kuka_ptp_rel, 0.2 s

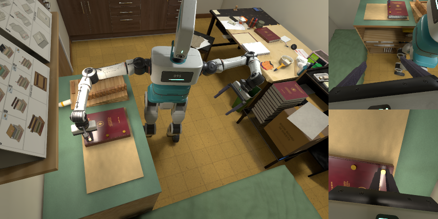R joints 73 78 -73 79 87 -90 166, 434 -551 64, 0 1 -100, 26 -97 -1, 18. L joints 55 106 -35 123 -41 80 -43, 307 293 259, 14 -58 -80, -93 -35 10, 128. Torso joints 375. Base. Camera 986 -248 1151, -58 14 -80, 8 99 12

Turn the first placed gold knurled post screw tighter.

R: PTP_REL {A1 0.07, A2 -0.17, A3 -0.03, A4 -0.07, A5 -0.12, A6 -0.26, A7 0.05}
R: GRIP(0.5)
